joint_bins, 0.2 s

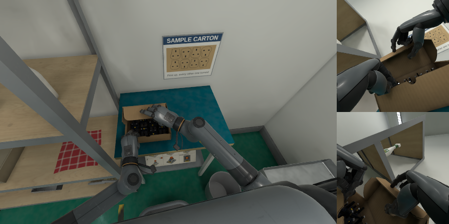R joints -5 24 -24 112 105 -21 -97, 521 -6 955, 66 54 -52, 21 53 82, 29, tips 17 19 123, 27 84 125, 6 46 70, -13 41 62. L joints 2 35 -61 91 -87 -57 135, 478 67 873, 77 -16 -61, -63 -13 -76, 0, tips 12 -56 116, 23 -37 119, 6 -48 65, -14 -43 56. Torso joints 751. Base. Head -12 53. Camera 120 -15 1497, 59 -12 -80, -20 -98 0

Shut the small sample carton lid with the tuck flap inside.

127 132 122 131 123 139 141 91 128 128 128 128 128 128 128 127 129 128 128 129 128 128 128 128 128 128 128 1 128 128 128 128 128 128 128 128 128 128 128 128 128 128 128 128 128 128
